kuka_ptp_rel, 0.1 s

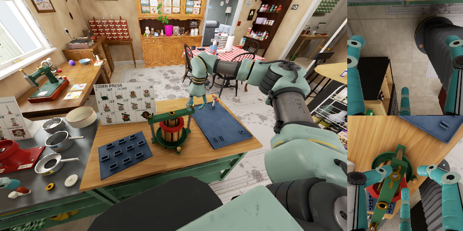R joints 101 50 -101 88 -116 105 12, 540 -313 259, 0 -1 -100, -99 15 0, 50, tips 0 -34 147, 28 16 146, -28 17 147. L joints 103 78 -68 132 -126 149 -70, 293 383 364, 0 0 -100, 36 -93 0, 142, tips 0 82 147, 71 -41 147, -71 -41 147. Torso joints 428. Base. Head -22 43. Camera 103 -8 671, 68 -28 -68, -37 -93 2

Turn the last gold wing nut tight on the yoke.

R: PTP_REL {A1 0.22, A2 1.60, A3 0.12, A4 3.15, A5 -0.34, A6 0.19, A7 1.49}
R: GRIP(91.0)
R: SET_thumb({thumb_x 0.0, thumb_y -1.9, thumb_z 0.2})
R: SET_index({index_x 2.4, index_y 1.6, index_z 0.2})
R: SET_middle({middle_x -2.2, middle_y 1.2, middle_z 0.1})
L: PTP_REL {A1 -0.02, A2 0.05, A3 -0.03, A4 -0.05, A5 -0.03, A6 -0.03, A7 -0.09}
